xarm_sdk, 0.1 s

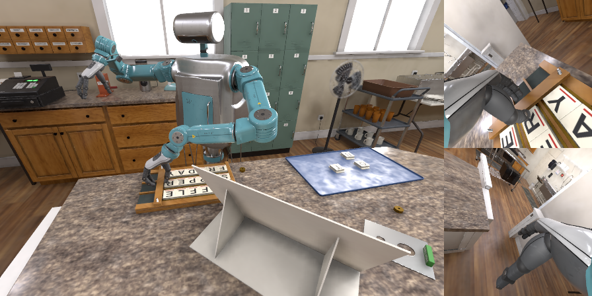R 421 -342 314, 0 0 -100, 100 0 0, 96, tips 15 -12 123, 21 106 124, 4 106 125. L 484 105 48, -1 -1 -100, -71 71 0, 33, tips 15 -22 124, 21 -70 125, 4 -70 125. Base. Camera 864 675 542, -72 -51 -48, -57 82 -1
right.set_servo_cartesian([420.7, -342.3, 314.2, 179.9, 0.0, 90.0])
right.set_gripper_position(850)
right.move_thumb(15.0, -12.0, 123.1)
right.move_index(21.2, 105.6, 124.3)
right.move_middle(4.1, 106.3, 125.3)
left.set_servo_cartesian([483.7, 105.4, 48.4, 179.9, -0.7, -135.1])
left.set_gripper_position(290)
left.move_thumb(15.4, -22.4, 124.1)
left.move_index(21.2, -70.2, 125.2)
left.move_middle(4.4, -70.0, 125.0)
base.move(0.0, 0.0, 0.0)

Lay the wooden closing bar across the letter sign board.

left.set_servo_cartesian([483.7, 105.4, 53.4, 179.9, -0.7, -135.1])
left.set_gripper_position(298)
left.move_thumb(15.5, -21.4, 124.1)
left.move_index(21.2, -70.5, 125.2)
left.move_middle(4.5, -70.1, 125.0)
base.move(-0.1, 0.1, 0.0)
